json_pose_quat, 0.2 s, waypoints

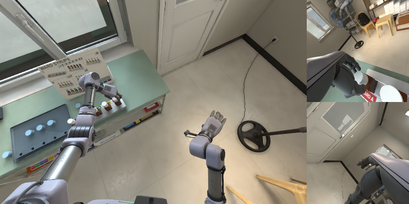R 390 -304 244, 37 -38 -85, 75 -42 52, 96, tips 15 -12 123, 26 105 124, 5 106 125, -16 106 122, -40 102 103. L 518 319 132, 1 0 -100, -2 100 0, 42, tips 15 -18 124, 23 -75 126, 5 -76 126, -11 -40 61, -27 -37 55. Base. Camera 216 6 916, 36 4 -93, 10 -99 0
{"right": {"position": [0.390, -0.304, 0.244], "rotation": [0.268, 0.838, 0.469, 0.070], "gripper": 0.096, "thumb": [0.015, -0.012, 0.123], "index": [0.026, 0.105, 0.124], "middle": [0.005, 0.106, 0.125], "ring": [-0.016, 0.106, 0.122], "little": [-0.040, 0.102, 0.103]}, "left": {"position": [0.518, 0.319, 0.132], "rotation": [0.003, -0.008, 1.000, -0.002], "gripper": 0.042, "thumb": [0.015, -0.018, 0.124], "index": [0.023, -0.075, 0.126], "middle": [0.005, -0.076, 0.126], "ring": [-0.011, -0.040, 0.061], "little": [-0.027, -0.037, 0.055]}, "base": [0.000, 0.000, 0.000]}

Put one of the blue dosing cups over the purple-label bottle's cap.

{"left": {"position": [0.518, 0.319, 0.133], "gripper": 0.045, "thumb": [0.015, -0.016, 0.124], "index": [0.024, -0.077, 0.126], "middle": [0.005, -0.078, 0.125], "ring": [-0.011, -0.040, 0.065], "little": [-0.027, -0.037, 0.058]}, "base": [0.000, 0.000, 0.001]}
